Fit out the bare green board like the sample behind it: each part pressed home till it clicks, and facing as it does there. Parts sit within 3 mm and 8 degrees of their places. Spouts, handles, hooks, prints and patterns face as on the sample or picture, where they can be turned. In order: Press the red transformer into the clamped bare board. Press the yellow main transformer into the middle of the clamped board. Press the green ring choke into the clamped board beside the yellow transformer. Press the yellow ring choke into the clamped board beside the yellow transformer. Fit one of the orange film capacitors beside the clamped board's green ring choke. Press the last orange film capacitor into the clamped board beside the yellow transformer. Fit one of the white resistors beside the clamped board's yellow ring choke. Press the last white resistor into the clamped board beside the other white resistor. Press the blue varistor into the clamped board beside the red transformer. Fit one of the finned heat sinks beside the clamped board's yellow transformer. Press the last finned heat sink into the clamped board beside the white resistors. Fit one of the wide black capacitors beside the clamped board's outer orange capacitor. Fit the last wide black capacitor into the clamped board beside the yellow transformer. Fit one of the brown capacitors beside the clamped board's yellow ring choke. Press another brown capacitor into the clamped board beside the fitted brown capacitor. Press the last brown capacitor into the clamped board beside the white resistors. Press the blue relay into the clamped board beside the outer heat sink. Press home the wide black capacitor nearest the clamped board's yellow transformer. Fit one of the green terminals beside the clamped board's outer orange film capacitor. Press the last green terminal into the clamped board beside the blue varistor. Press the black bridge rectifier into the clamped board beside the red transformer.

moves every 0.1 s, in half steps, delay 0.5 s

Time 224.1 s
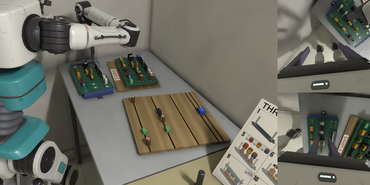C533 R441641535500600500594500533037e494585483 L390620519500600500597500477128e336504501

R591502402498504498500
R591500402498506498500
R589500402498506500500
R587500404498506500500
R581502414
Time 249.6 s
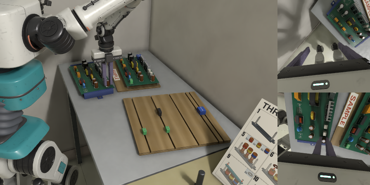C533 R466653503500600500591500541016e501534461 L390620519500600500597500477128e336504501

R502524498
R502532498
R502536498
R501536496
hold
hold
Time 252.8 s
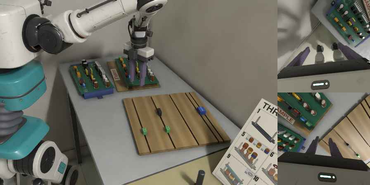C533 R506640486499600501564501423044e506532422 L390620519500600500597500477128e335504501

R590500461498584498500
R589500459498582498500
R590500461500582498500
R588502462500582498500
R586502462500580498500
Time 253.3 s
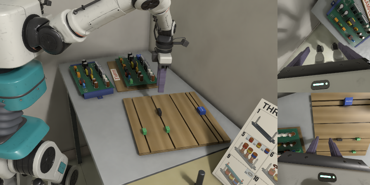C533 R531640476499600501490501401044e505531420 L390620519500600500597500477128e335504501

R578508466500574498500
R567516470500562498500
R549528479500544500500
R530534489500528500500
R515532495500514498500
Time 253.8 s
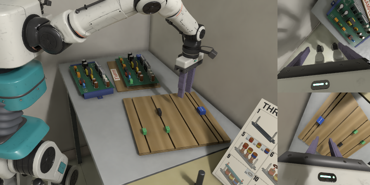C533 R555640465499600500422500438044e508536423 L390620519500600500597500477128e336504501

R506524499
R500514500
R500508500
hold
hold
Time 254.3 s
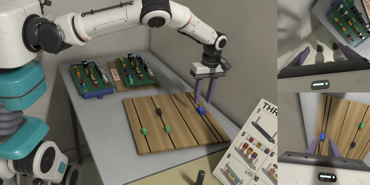C533 R569647459499600500402499478044e512546425 L390620519500600500597500477128e336504501

hold
R500506502
R501514504
R500520502500498500500
R502522502
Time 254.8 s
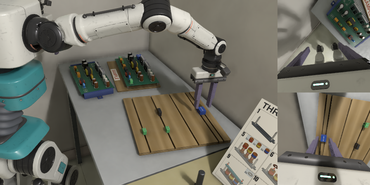C533 R570650459500600500402500479044e512547425 L390620519500600500597500477128e336504501

R500520500
R500514500
R500508502
R500504500500500500460
R500502500500500500460
R500500500500500500460
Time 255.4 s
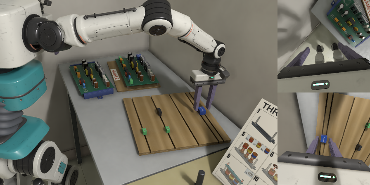C533 R570654460500600500402500478044e513551426 L390620519500600500597500477128e336504501

hold
hold
R500498502500500500470
hold
R500500500e502510489
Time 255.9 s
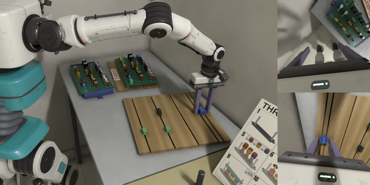C533 R570656460500600500402500478044e513552426 L390620519500600500597500477128e336504501

Re501520475
Re503526475
Re501524479
Re500520484
Re501520485
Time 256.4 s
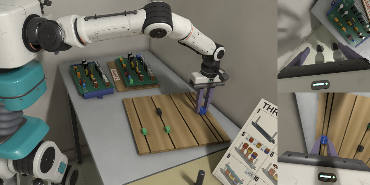C533 R570655460500600500402500478026e514552425 L390620519500600500597500477128e336504501

Re501520487
hold
Re500514492
hold
Re500516492
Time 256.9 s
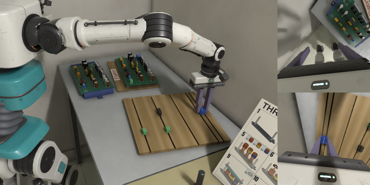C533 R570656460500600500402500478026e514559419 L390620519500600500597500477128e336504501

hold
Re501512494
hold
hold
Re499510496 Le502500500
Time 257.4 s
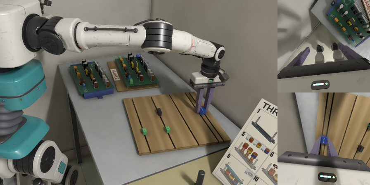C533 R570656460500600500402500478026e514562417 L390620519500600500597500477128e336504501

hold
hold
Re500510498 Le500500500
hold
hold
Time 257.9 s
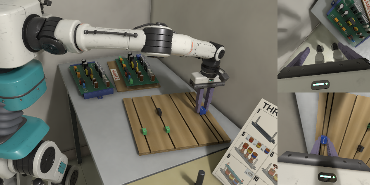C533 R570656460500600500402500478026e514565415 L390620519500600500597500477128e336504501

hold
R500492500e499506494 Le502500500
R498478500
R490454510500492500500
R475432518500482500500
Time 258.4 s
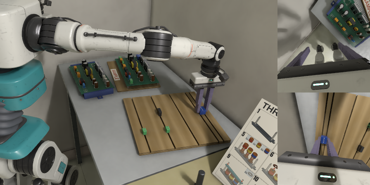C533 R570656460500600500402500478026e513566415 L390620519500600500597500477128e336504501

R453428537500464500500
R430442555500448502500
R413464569498436502500
R404484575498428502500
R401498578500426502500
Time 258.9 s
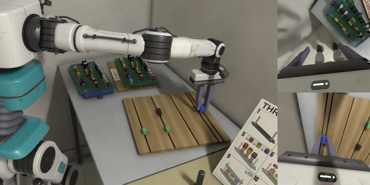C533 R568649461500600500404500474026e513565411 L390620519500600500597501477128e336504501

R401502578500426502500
R401500578500426502500
R401500578500426502500
R401500578500426502500
R401500578500426502500
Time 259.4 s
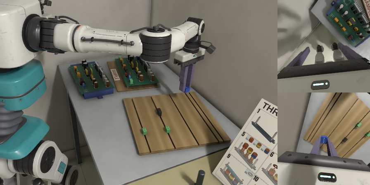C533 R549637476500600499427500431026e512565411 L390620519499600500597501477128e336504501

R401500578502426500500e506520572
R401500578502426500500e502514580
R401500578500426502500
R401500578500426502500
R403500577500426502500
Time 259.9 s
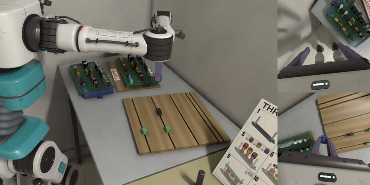C533 R519638499500600499497499400026e515570426 L390620519499600500597501477128e336504501

R403500577500426500500
R401500578500428500500
R401500578502428500500
R401500578502426502500
R400500576500426502500
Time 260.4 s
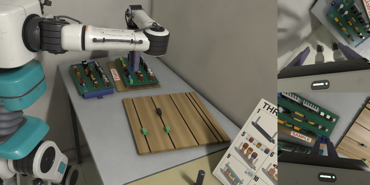C533 R494638518500600500558500418026e514574446 L390620519499600500597501477128e336504501

R404500575502428502500
R408500574502430502500
R420508563502438500500
R437520549502452500500
R460534532502470502500
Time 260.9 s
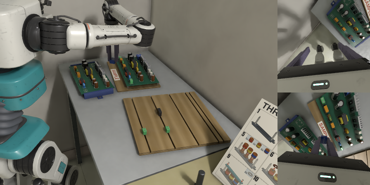C533 R464638541500600499598500482026e499578479 L390620519499600500597501477128e336504501

R481542517502484502500
R493540506
R496532501500498500500
R500520500
R502510500
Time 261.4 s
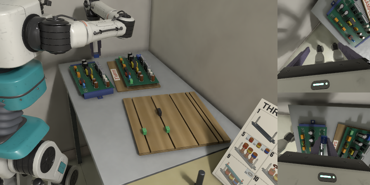C533 R443641558500600499593500537026e482579495 L390620519500600500597501477128e336504501

R502504500
R500502500
hold
hold
hold
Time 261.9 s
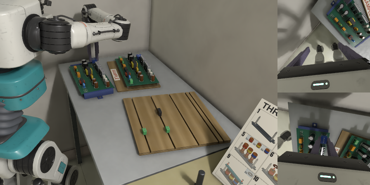C533 R441649559500600500591500542026e481582495 L390620519500600500597500477128e336504501

R500506500
R500512500
R500514498
R500512500
R500508500
hold
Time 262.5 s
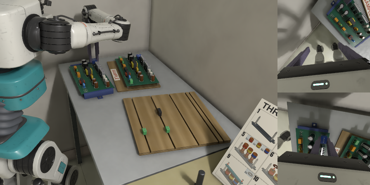C533 R441650559500600500591500541026e481583495 L390620519500600500597500477128e336504501

hold
hold
R500508500
R500516500
R500524498
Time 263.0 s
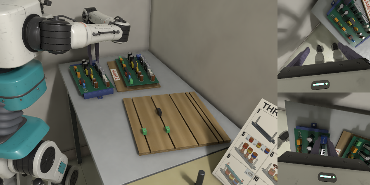C533 R441653559500600500591500541026e481584495 L390620519500600500597500477128e336504501

R500532498
R502540498
R501548496
R501550496
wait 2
R500526498
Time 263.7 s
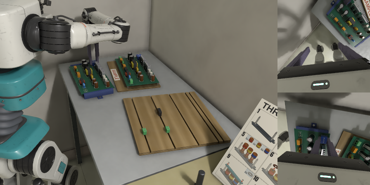C533 R441653559500600501591500541026e481584495 L390620519500600501597500477128e336504501

R500508498498500500513
R500504500
hold
R500502500
hold
hold
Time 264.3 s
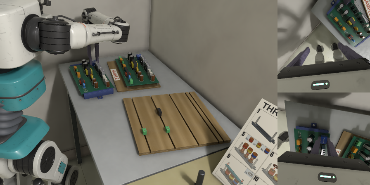C533 R441653559500600500591500541026e481584495 L390620519500600500597501477128e336504501

hold
R500490500
R500474500
R500452500
R497440497
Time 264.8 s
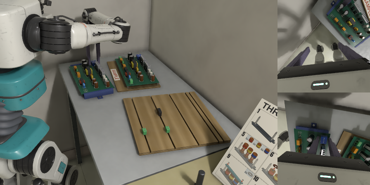C533 R441653559500600500591500541039e481584495 L390620519500600500597500477128e336504501

R490450484500504500500
R480468468500506500500
R473486455500508500500
R470496447498510500500
R471506453498508500500
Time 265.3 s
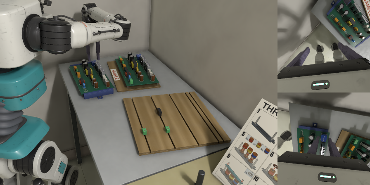C533 R441644559500600500591500541039e482580495 L390620519500600500597500477128e336504501

R480512468498506500500
R490514482
R497512495
R498508500500500500500
hold
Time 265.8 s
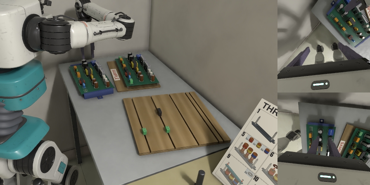C533 R434640547500600501594500535039e486580493 L390620519500600500597500477128e336504501

R500502500
hold
hold
hold
R500510500500504500500
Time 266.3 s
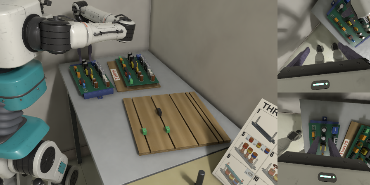C533 R433642545500600500594500533039e486581492 L390620519500600500597500477128e336504501

R500522500500508500500
R500530498500506500500
R500530498500504500500
R500526500
R500522500
R500514500
hold
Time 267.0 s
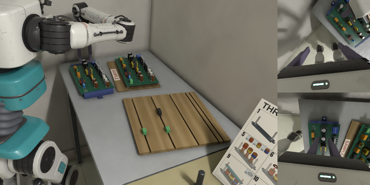C533 R433646545500600500595500530039e486583492 L390620519500600500597500477128e336504501

hold
R500500500500500500461
hold
hold
hold
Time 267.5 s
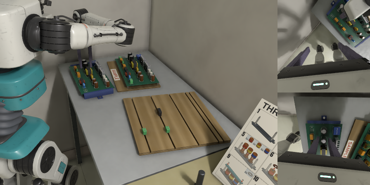C533 R433651545500600500596500529039e485586491 L390620519500600500597500477128e336504501

hold
R500498500
R500496500
R500490500
R500484500
R500478500
R500478500
R500488500
R500490500
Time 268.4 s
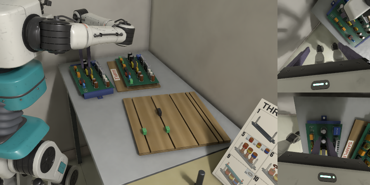C533 R433651545500600500596500529023e486586491 L390620519500600500597501477128e336504501

hold
R500498500
hold
R500500500
hold
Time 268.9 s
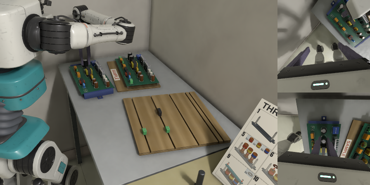C533 R433647545500600500596500529023e486583492 L390620519500600500597500477128e336504501

R500504500500492500500
R500510500500482500500
R500514500500482500500
R500514500500486500500
R500514500500492500500
R500514500
hold
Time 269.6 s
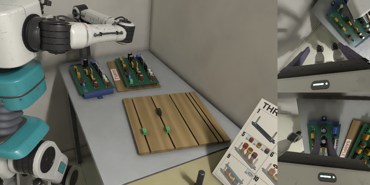C533 R433647545500600500594500533023e486584492 L390620519500600500597500477128e336504501

hold
R500500500
hold
R500502500
R500508500
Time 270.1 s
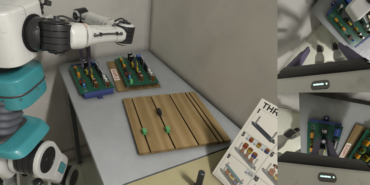C533 R433651545500600500591500541023e485585491 L390620519500600500597500477128e336504501

R500516498
R500522498
R500530498
R500538498
R500544498
R500546498
hold
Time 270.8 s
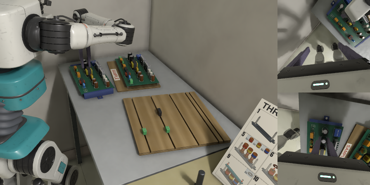C533 R433651545500600500591500541023e486585491 L390620519500600500597500477128e336504501

hold
R501544496
hold
R499540496e500508498
R500524498
